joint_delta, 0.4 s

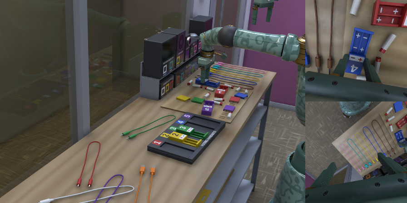R joints 140 38 -105 99 -99 117 -151, 480 -185 1109, 0 0 -100, 19 98 0, 110. L joints 105 15 -113 66 127 -85 82, 606 109 834, 0 0 -100, -16 99 0, 41. Torso joints 244. Base. Camera -379 1810 1555, 56 -73 -40, -78 -62 4

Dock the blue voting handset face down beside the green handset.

L554566502594516472532492 B500500500
